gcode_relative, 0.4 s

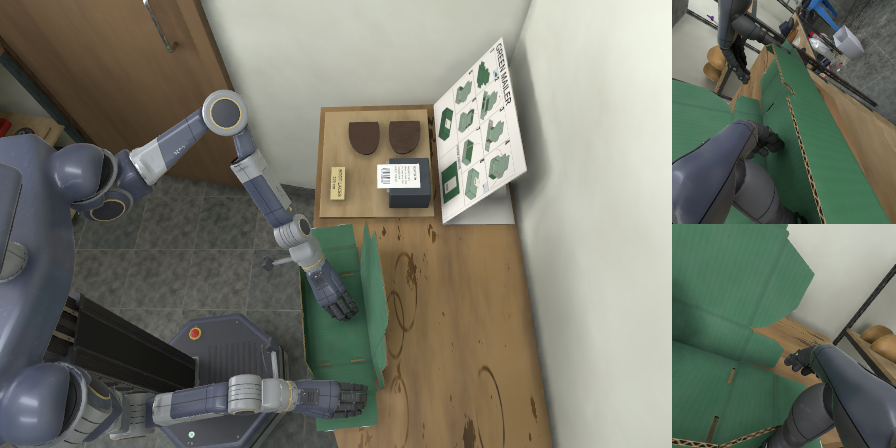R 501 -181 904, 35 12 -93, 92 -24 32, 96, tips 15 -15 122, 21 106 124, 4 106 125, -12 107 121, -28 104 102. L 519 40 876, 35 2 -93, -16 99 -4, 87, tips 10 7 123, 18 -94 126, 4 -96 125, -12 -97 122, -28 -97 106. Base. Camera 564 -340 2022, -2 46 -89, 99 -11 -8

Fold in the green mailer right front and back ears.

T1 G91 G1 X22.9 Y0.6 Z0.1 A3.6 B1.8 C-6.7 S96.0
T1 M100 (thumb) -0.4 -11.9 -7.6
T1 M100 (index) 0.1 7.2 -4.7
T1 M100 (middle) -0.1 7.7 -4.6
T1 M100 (ring) 0.0 7.1 -4.0
T1 M100 (little) -0.3 5.6 -4.1
T2 G91 G1 X0.2 Y0.5 Z-0.4 A0.0 B0.0 C0.0 S83.2
